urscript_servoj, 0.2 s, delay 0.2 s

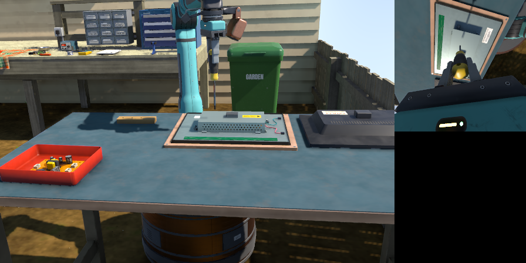R joints -18 -15 99 0 96 -96, 469 136 1108, 0 1 -100, -91 -42 0, 31. Base. Camera 1706 240 1296, -93 -12 -33, -12 99 -4
servoj([-0.3191, -0.2625, 1.7205, 0.0059, 1.6832, -1.6797])
rq_move(184)
set_base([0.000, 0.000, 0.0000])

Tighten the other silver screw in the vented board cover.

servoj([-0.1883, -0.2557, 1.7251, -0.0042, 1.6772, -2.7173])
rq_move(255)
